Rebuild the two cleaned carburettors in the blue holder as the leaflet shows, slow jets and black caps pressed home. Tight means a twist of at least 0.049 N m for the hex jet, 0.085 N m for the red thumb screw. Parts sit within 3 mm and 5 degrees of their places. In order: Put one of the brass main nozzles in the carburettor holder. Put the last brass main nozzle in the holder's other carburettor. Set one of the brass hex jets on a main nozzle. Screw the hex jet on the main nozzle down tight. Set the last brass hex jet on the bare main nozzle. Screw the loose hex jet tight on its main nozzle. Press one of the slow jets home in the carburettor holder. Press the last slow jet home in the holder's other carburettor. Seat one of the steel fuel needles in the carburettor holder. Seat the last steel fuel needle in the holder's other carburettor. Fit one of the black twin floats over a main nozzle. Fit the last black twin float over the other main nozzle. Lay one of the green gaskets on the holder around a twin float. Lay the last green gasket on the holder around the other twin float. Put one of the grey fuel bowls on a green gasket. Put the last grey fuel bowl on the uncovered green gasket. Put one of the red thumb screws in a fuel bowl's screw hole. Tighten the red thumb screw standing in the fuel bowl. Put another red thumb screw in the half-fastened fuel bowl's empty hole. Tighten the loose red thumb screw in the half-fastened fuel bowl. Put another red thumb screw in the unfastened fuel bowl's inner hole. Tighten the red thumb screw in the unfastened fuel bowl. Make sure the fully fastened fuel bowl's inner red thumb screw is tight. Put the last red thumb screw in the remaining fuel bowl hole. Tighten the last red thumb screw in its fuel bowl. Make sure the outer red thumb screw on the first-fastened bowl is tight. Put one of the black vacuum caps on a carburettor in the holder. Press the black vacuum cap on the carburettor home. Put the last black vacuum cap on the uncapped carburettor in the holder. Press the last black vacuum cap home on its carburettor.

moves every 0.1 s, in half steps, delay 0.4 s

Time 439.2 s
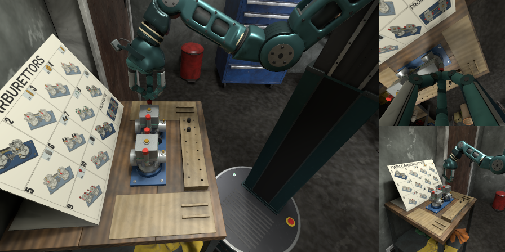C546 R478587368500600501570499572000t500493651i506503651m495503651e553544366

R501512498498428499500t500503498i495497497m505497497
R501522498498478499500t500500499i499499499m502499499
R502520501500542500500t500500499i499499499m502499499
R500514500502590501500
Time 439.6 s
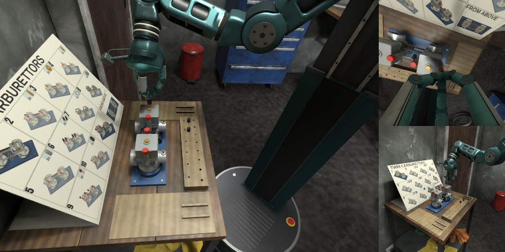C546 R477588368500600500494500600000t500493651i506504651m495503651e541534370

R500514500500616500500
R500512500500622500500m502499500
R500512500498622499500
R500512500500622500500
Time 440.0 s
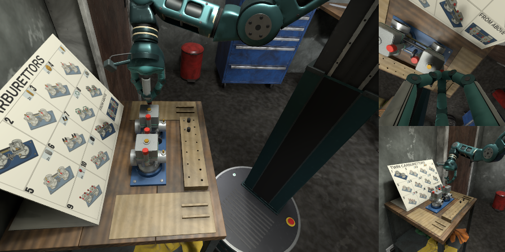C546 R477589368499600500510500599000t500491651i507504651m494503651e543536370

R500512500500622500500
R500512500500616500500i499500500m501499500
R500512500499576502500
R500512500501532503500
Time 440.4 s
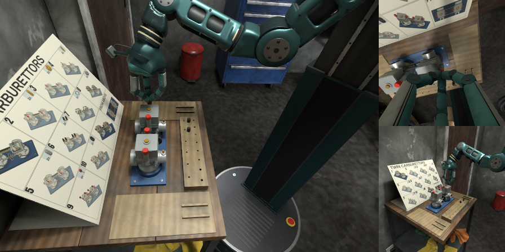C546 R477589368500600500581500559000t500491651i507504651m494503651e554545365

hold
R500512500500502500500t500502500
hold
hold
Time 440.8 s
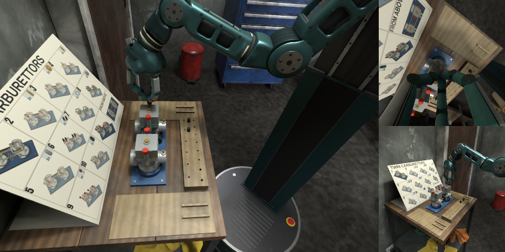C546 R477589368500600500600500509000t500491651i507504651m494503651e559547361

R500498500
R500488500500494500500t500502499m501500500
R497486501500456500500i499499499
R499490502500412500500
R499496502500386500500t500502499m502499499
